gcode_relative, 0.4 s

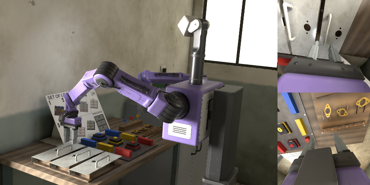R 458 -272 149, 1 1 -100, -4 -100 -1, 66. L 577 252 83, 0 0 -100, 100 -3 0, 36. Base. Camera -502 1572 667, 47 -86 -19, -87 -48 6

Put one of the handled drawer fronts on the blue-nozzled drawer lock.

T1 G91 G1 X-3.4 Y-23.2 Z5.7
T2 G91 G1 X0.5 Y0.0 Z0.2
